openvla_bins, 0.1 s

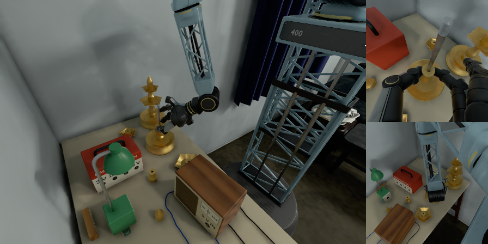R -106 19 839, -75 40 53, 18 -64 75, 14, tips 0 -18 175, 30 95 176, 0 20 178, -30 94 176. Camera 1415, 4 -79 -61

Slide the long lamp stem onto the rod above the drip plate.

128 128 128 128 128 128 27 128 126 128 128 129 128 128 130 128 128 128 128
